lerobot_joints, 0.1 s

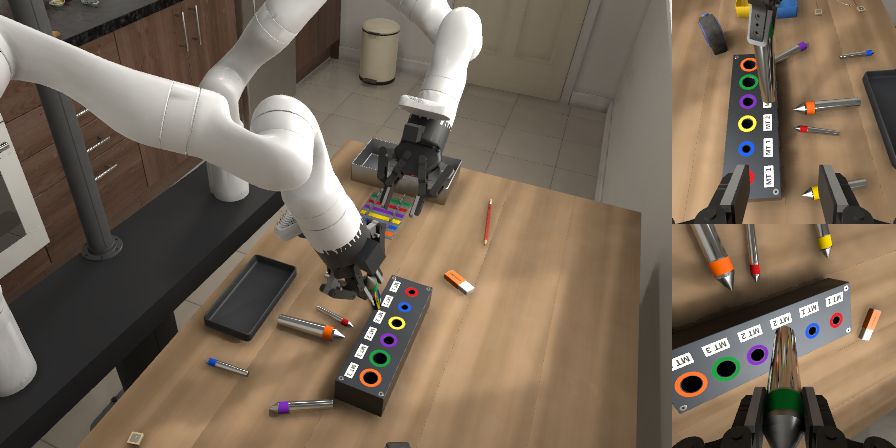R joints 1 35 -31 76 1 51 144, 615 -44 186, 21 39 -90, 15 89 42, 24. L joints -25 41 -39 77 -22 65 93, 591 142 208, 1 -70 -71, -100 -1 -1, 45. Camera 840 -599 767, -35 70 -62, 88 47 3
{"right_j1.pos": 1.1, "right_j2.pos": 35.0, "right_j3.pos": -30.6, "right_j4.pos": 76.4, "right_j5.pos": 1.3, "right_j6.pos": 51.2, "right_j7.pos": 144.3, "right_grip.pos": 28, "left_j1.pos": -24.5, "left_j2.pos": 40.7, "left_j3.pos": -39.4, "left_j4.pos": 77.5, "left_j5.pos": -22.2, "left_j6.pos": 64.5, "left_j7.pos": 92.5, "left_grip.pos": 53}

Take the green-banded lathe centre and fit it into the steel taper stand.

{"right_j1.pos": 7.8, "right_j2.pos": 36.8, "right_j3.pos": -26.0, "right_j4.pos": 69.4, "right_j5.pos": 8.8, "right_j6.pos": 58.6, "right_j7.pos": 142.3, "right_grip.pos": 0, "left_j1.pos": -25.8, "left_j2.pos": 40.9, "left_j3.pos": -39.4, "left_j4.pos": 76.5, "left_j5.pos": -22.0, "left_j6.pos": 66.6, "left_j7.pos": 93.1, "left_grip.pos": 53}
